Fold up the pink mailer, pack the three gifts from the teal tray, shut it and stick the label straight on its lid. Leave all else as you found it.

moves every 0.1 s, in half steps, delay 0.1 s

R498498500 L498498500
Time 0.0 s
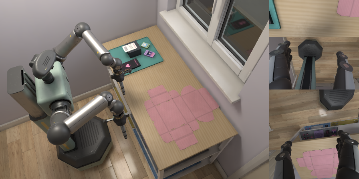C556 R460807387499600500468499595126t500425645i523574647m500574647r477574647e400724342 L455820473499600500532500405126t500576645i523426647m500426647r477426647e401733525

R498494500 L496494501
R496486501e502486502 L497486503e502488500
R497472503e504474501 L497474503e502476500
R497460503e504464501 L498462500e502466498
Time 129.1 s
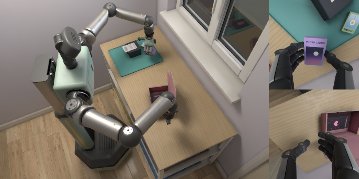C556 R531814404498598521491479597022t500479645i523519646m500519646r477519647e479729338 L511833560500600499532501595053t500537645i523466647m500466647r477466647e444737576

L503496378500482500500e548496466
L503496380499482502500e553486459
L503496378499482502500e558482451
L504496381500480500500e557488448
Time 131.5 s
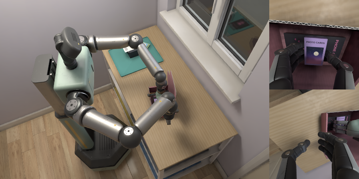C556 R531814403498598521491479597022t500479645i523519646m500519646r477519647e479729338 L526853454500600500491500600056t500539645i523465647m500465647r477465647e485747507

Lt500503500i500497500m500497500r500497500
Lt500507500i500493500m500493500r500493500
Li500493500m500493500r500493500
Lt500504500
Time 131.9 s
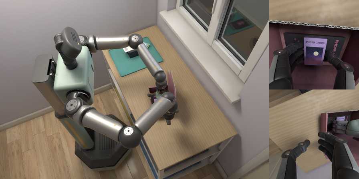C556 R531814403498598521491479597022t500479645i523519646m500519646r477519647e479729338 L526853454500600500491500600064t500542645i523461647m500461647r477461647e485747507

hold
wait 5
L498498506
hold
hold
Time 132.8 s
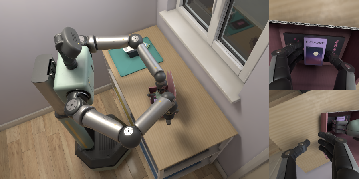C556 R531814403498598521491479597022t500479645i523519646m500519646r477519647e479729338 L526853454500600500491500600070t500545645i523457647m500457647r477457647e485747508

hold
L497478501
L497454501t500502500i500498500m500498500r500498500
L496426505i500497500m500497500r500497500
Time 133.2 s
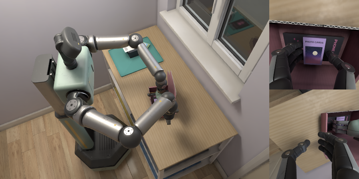C556 R531814403498598521491479597022t500479645i523519646m500519646r477519647e479729338 L526851455500600500491500600070t500545645i523457647m500457647r477457647e485746508

L493410514500502500500t500502500
L487422542500506500500e490448545
L479448575499510502500e483456570
L473470605499512502500
